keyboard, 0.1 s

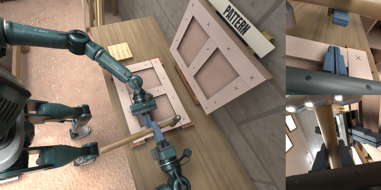R 68 517 119, -34 0 94, 0 100 0, 23. L 59 602 128, 31 39 -87, -94 0 -34, 1. Base. Camera 646, 4 90 43, 100 -5 0

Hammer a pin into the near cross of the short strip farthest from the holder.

R> x23 L> z12
